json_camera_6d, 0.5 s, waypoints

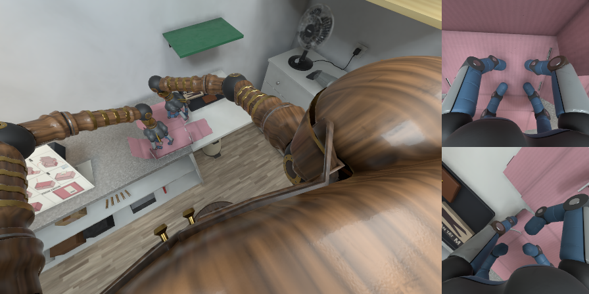R -245 -229 1002, 28 32 91, -84 54 7, 21, tips 0 -7 182, 34 0 132, 0 34 132, -34 0 132. L -373 -35 954, 0 47 88, -25 86 -46, 59, tips 0 39 180, 39 0 179, 0 -40 179, -39 0 179. Base. Camera 848, 0 -47 -88
{"right": {"position": [-0.245, -0.229, 1.002], "rotation": [0.466, 0.782, -0.415, -0.841, 0.537, 0.068], "gripper": 0.021, "thumb": [0.000, -0.007, 0.182], "index": [0.034, 0.000, 0.132], "middle": [0.000, 0.034, 0.132], "ring": [-0.034, 0.000, 0.132]}, "left": {"position": [-0.373, -0.035, 0.954], "rotation": [0.969, 0.220, -0.113, -0.247, 0.855, -0.456], "gripper": 0.059, "thumb": [0.000, 0.039, 0.180], "index": [0.039, 0.000, 0.179], "middle": [0.000, -0.040, 0.179], "ring": [-0.039, 0.000, 0.179]}, "base": [0.000, 0.000, 0.000]}

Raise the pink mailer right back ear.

{"right": {"position": [-0.230, -0.230, 1.019], "rotation": [0.465, 0.781, -0.418, -0.873, 0.481, -0.072], "gripper": 0.006, "thumb": [0.000, 0.009, 0.173], "index": [0.034, 0.000, 0.132], "middle": [0.000, 0.034, 0.132], "ring": [-0.034, 0.000, 0.132]}, "left": {"position": [-0.374, -0.027, 0.964], "rotation": [0.969, 0.217, -0.115, -0.245, 0.853, -0.460], "gripper": 0.056, "thumb": [0.000, 0.038, 0.179], "index": [0.038, 0.000, 0.180], "middle": [-0.001, -0.038, 0.180], "ring": [-0.036, 0.000, 0.179]}, "base": [0.000, 0.000, 0.000]}
